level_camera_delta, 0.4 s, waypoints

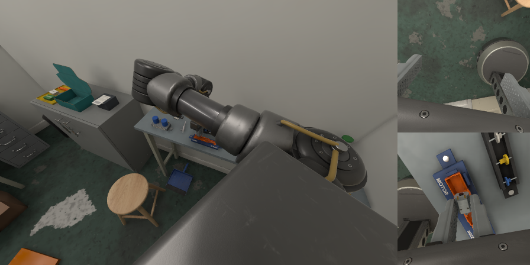R 7 573 497, 1 100 0, 56 0 83, 19. L -606 314 -175, 0 100 0, 76 0 65, 110. Base. Head -41 49. Camera 1486, 0 75 66, 100 0 0

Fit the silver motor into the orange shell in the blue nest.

R483509504500477501495 L500500500 E501500
